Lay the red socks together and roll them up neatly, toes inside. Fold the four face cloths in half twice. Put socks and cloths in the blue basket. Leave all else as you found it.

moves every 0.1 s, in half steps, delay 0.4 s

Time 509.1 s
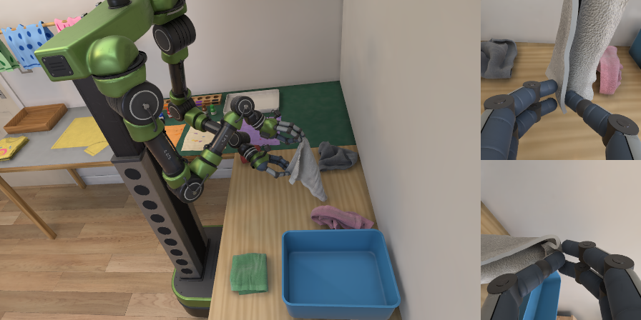C542 R517683477588524460515404475000t500496642i512509646m488503643e413693444 L503731486587547484482500402004t500511645i512488646m488490646e392689566

Lt500493499i500507499m500507499
Lt500498499i500507499
Lt500492496i500507497m500507497
Lt500485493i500511495m500512495
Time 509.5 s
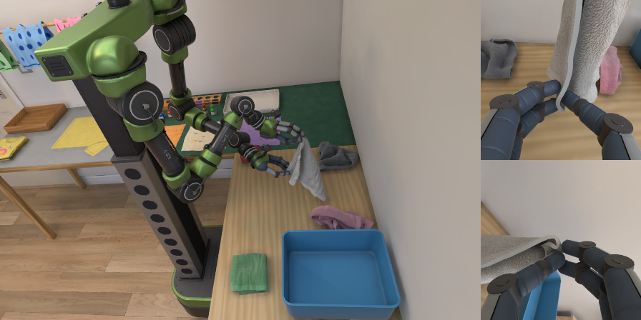C542 R517683477588524460515404475000t500496642i512509646m488503643e413693444 L503731486587547484482500402000t500508646i512492647m488493647e392689566

Lt500479489i500515492m500516492
Lt500479489m500516492
hold
hold
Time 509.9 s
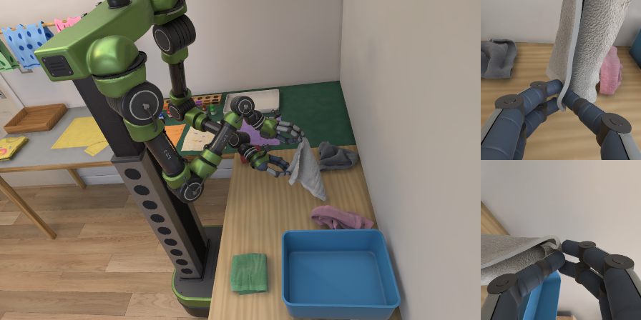C542 R517683477588524460515404475000t500496642i512509646m488503643e413693444 L503731486587547484482500402000t500509647i512494648m488495648e392689566

hold
Li500515493
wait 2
R495498497500498500500 L498496506504502498500
R495498494500496500500 L499492512509504497500
R491496492500494500500 L497490518513506495500
R492496490500492500500 L498486520516508494500
R491496489500492500500 L497486522516508494500
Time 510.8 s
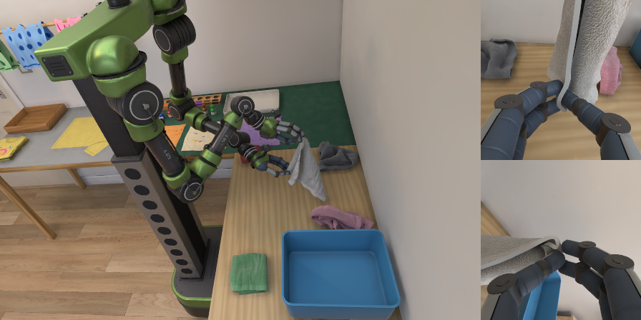C542 R517683477588524460515404475000t500496642i512509646m488503643e413693444 L503731486587547484482500402000t500507646i512494648m488496648e392689566

R491496489500490500500 L498486523519508494500
R489498488502490501500 L497484525520510492500
R489498488500488500500 L498484528521510490500
R489498488500488500500 L498480528523510492500
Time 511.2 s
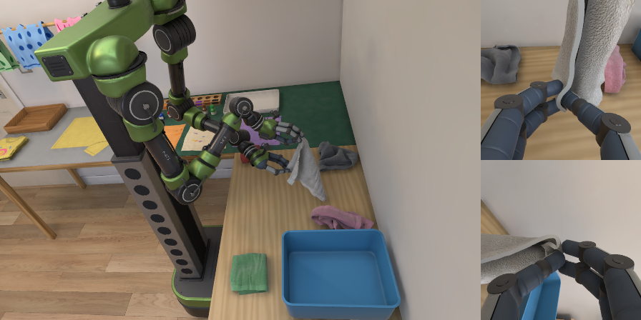C542 R516683476590524463516404475000t500496642i512509646m488503643e412693443 L503729489587546484479507403000t500507646i512494648m488496648e390689566

R489498488500488500500 L498480528523510492500
R489498488500488500500 L499478529526510491500
R488502486500486500500 L498478530526512491500
R488502486500486500500 L498476530526512491500
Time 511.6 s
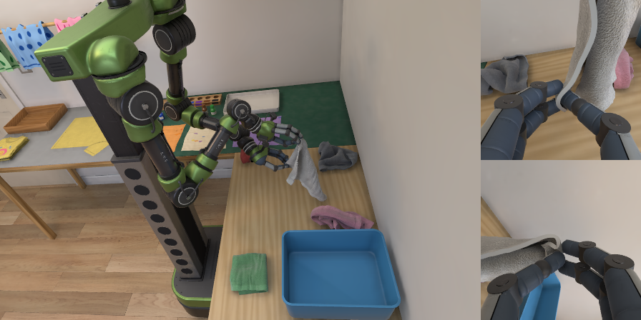C542 R515683475592525469518405476000t500496642i512509646m488503643e408694440 L503727494588544484474519405000t500507646i512494648m488496648e387688566

R486502488500486500500 L500474532526512491500
R486502488500486500500 L500472532527512489500
R486504488502486501500 L500470532527512489500
R485504490502486501500 L498470530527512489500
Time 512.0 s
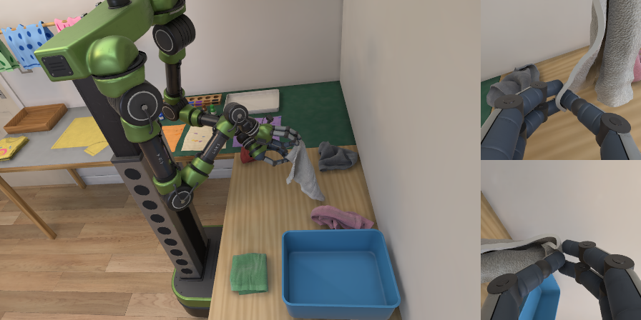C542 R513683473594525476520405477000t500496642i512509646m488503643e404694437 L503723499590542485469534411000t500507646i512494648m488496648e384687566

R485504490500484500500 L499470529528512491500
R487506491500484500500 L501470530530512489500
R485506490499484502500 L502468528530514489500
R486506493499486502500 L502468528527514489500
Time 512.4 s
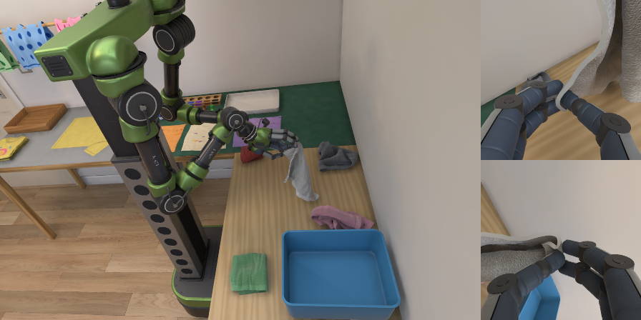C542 R511684471595525484522405479000t500496642i512510647m488503643e399693433 L503718504591539484465550421000t500507646i512494648m488496648e381686564

R486508493500486500500 L502468528527512489500
R486508493500486500500 L501468527527512489500
R485508494500486500500 L501468527527512489500
R485508494500486500500 L502466526527512489500
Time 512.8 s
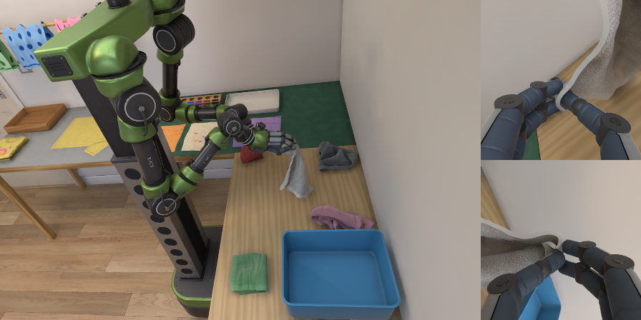C542 R509685469596526493524405481000t500496642i512510647m488503643e394693431 L504713509592536483463565434000t500507646i512494648m488496648e379685562

R486510495500486500500 L501468523526512491500
R488510496500486500500 L502466521526512491500
R487510498500486500500 L501468520526510491500
R487510498500488500500 L503468519524510490500
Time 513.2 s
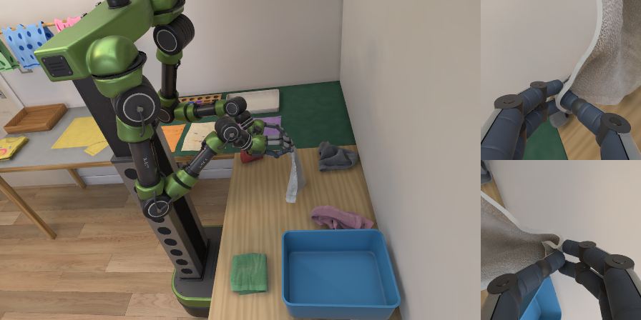C542 R507686468596526502526405483000t500496642i512510647m488503643e389692429 L504707514593533481463577448000t500507646i512494648m488496648e377685560

R488510499500488500500 L502470518523510492500
R488510499500488503500 L501470516520510492500
R490510500500490503500 L501472516520508492500
R490510500500490500500 L502472514519508494500
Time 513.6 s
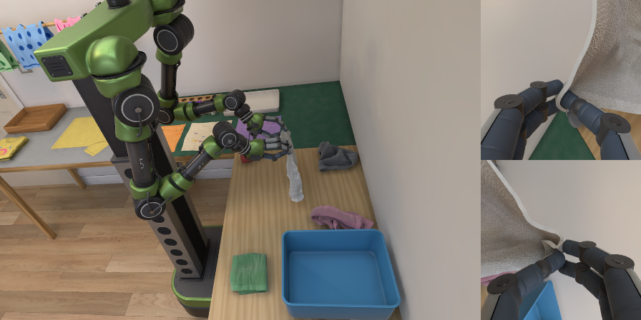C542 R505688468596526510528405486000t500496642i512510647m488503643e384690428 L504702518593531479464586464000t500507646i512494648m488496648e377685558

R492510501500490500500 L502476511517508493500
R490508500500492500500 L501476508516508494500
R492506501500494500500 L501480508513506495500
R494504501500496500500
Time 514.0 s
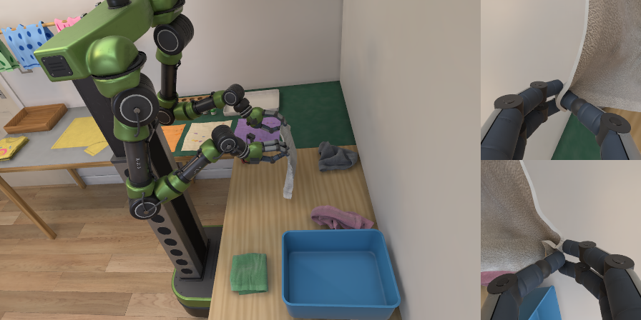C542 R503690468595527517530405488000t500496642i512510647m488503643e380689428 L505697521593529478466591477000t500507646i512494648m488496648e378686557

Lt500481490
L499498502
hold
hold
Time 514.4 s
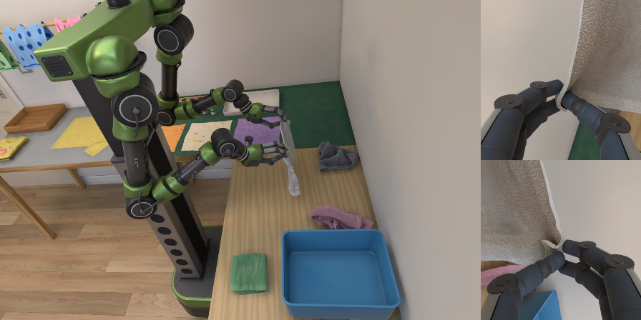C542 R501692468594527521530405489000t500496642i512510647m488503643e378689428 L505693523593528476469594488000t500507646i512494648m488496648e379686556

hold
hold
hold
hold
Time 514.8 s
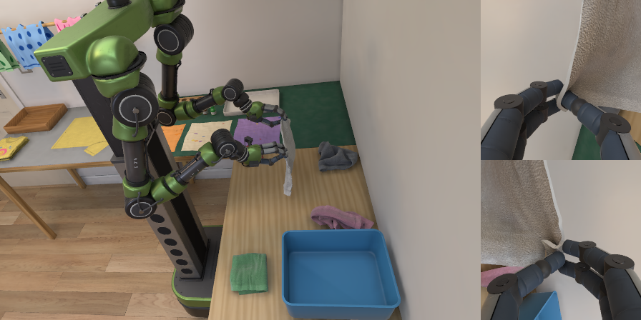C542 R501692468594527522530405489000t500496642i512510647m488503643e377689428 L505692523593528476469595490000t500507646i512494648m488496648e379686556

hold
hold
hold
hold
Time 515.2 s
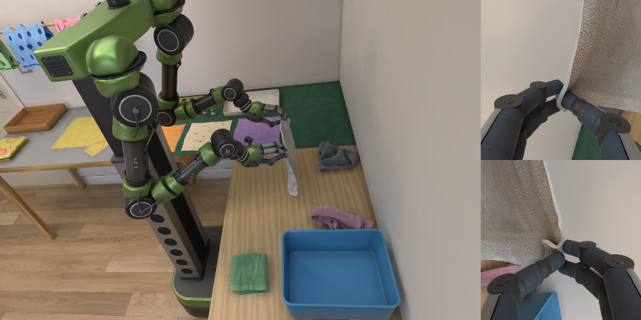C542 R501692468594528522530405489000t500496642i512510647m488503643e377689428 L505692523593528476469595490000t500507646i512494648m488496648e379686556

hold
hold
hold
hold
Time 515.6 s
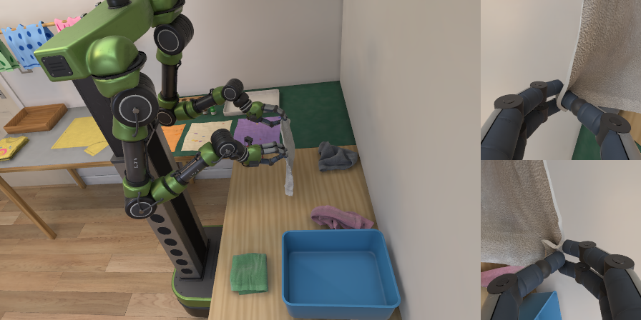C542 R501692469594527522530405489000t500496642i512510647m488503643e377689428 L505692523593528476469595490000t500507646i512494648m488496648e379686556

hold
hold
hold
hold
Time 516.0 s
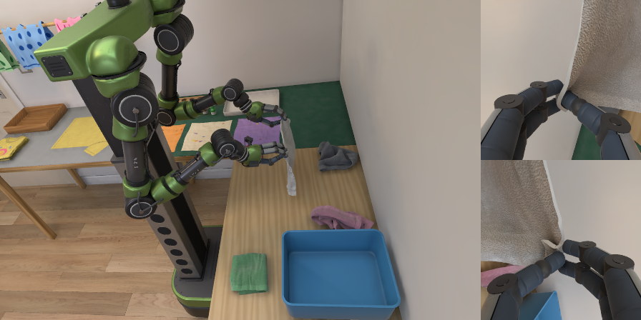C542 R501692469594527522530405489000t500496642i512510647m488503643e377689428 L505692523593528476469595490000t500507646i512494648m488496648e379686556

hold
hold
hold
hold
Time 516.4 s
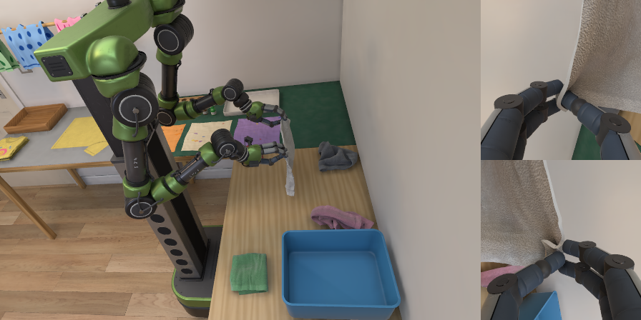C542 R501692469594528522530405489000t500496642i512510647m488503643e377689428 L505692523593528476469595489000t500507646i512494648m488496648e379686556

hold
hold
hold
hold
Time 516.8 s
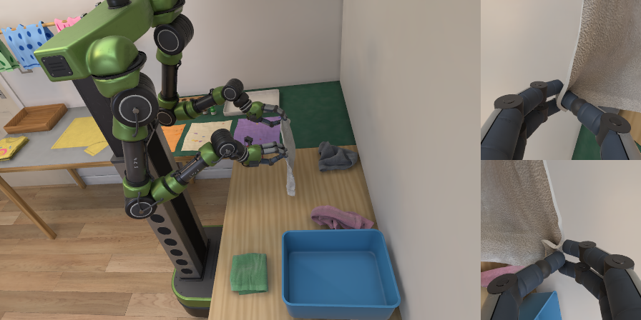C542 R501692468594528522530405489000t500496642i512510647m488503643e377689428 L505692523593528476469595490000t500507646i512494648m488496648e379686556

hold
hold
hold
hold
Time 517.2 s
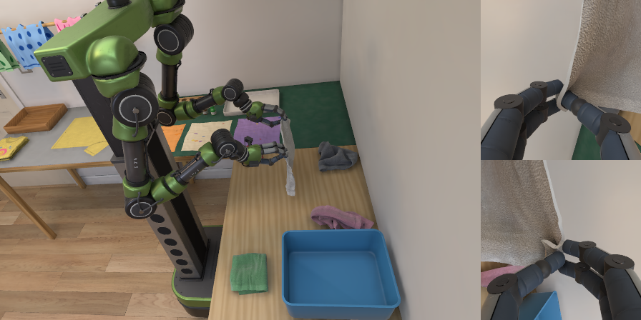C542 R501692468594528522530405489000t500496642i512510647m488503643e377689428 L505692523593528476469595489000t500507646i512494648m488496648e379686556

hold
hold
R480506501 L480506501503502500500
R462512503497498500500 L462512503
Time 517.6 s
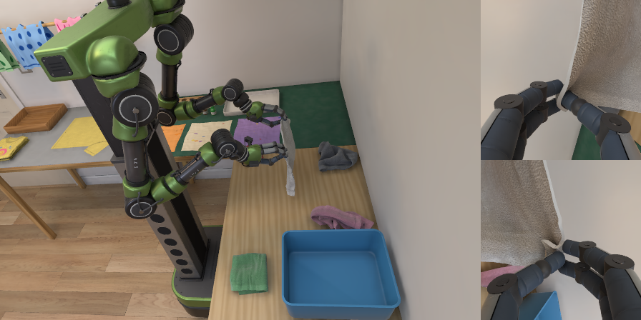C542 R501692468594527522530405489000t500496642i512510647m488503643e377689428 L505692523593528476469595489000t500507646i512494648m488496648e379686556

R451518505 L452516503
R453520504 L454518502503500500500
R462522503497500500500 L462520503504500501500
R472524502497500500500 L469524503
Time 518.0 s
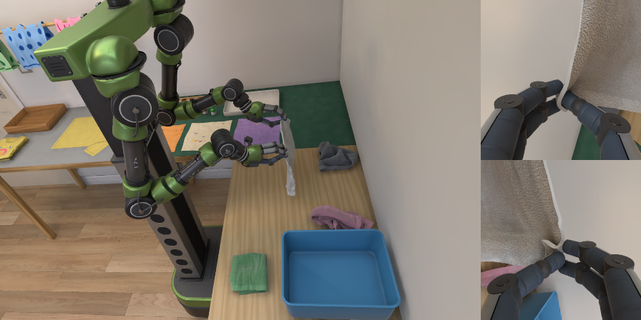C542 R501692469594527522530405489000t500496642i512510647m488503643e377688428 L505692523593528476469595490000t500507646i512494648m488496648e378686556

R482526502496498502500 L480526501503502502500
R489526502 L487526501
R494526501496500502500 L497526500503502502500
R503526500498500503500 L503526500502500504500
